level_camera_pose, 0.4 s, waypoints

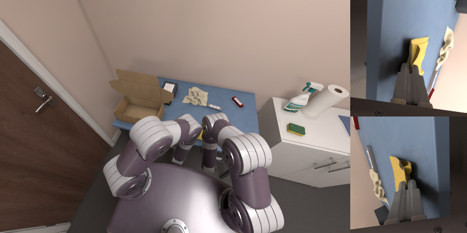R 217 812 360, 22 53 82, -12 85 -52, 3. L 63 814 403, 20 53 83, 14 -85 51, 3. Base. Camera 1637, 0 82 57, 100 0 0
R554703340522553582488585448003 L516703351520553583514415551003 B500500500

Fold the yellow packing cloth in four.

R555703340522553582488585448014 L516703351520553583514415551014
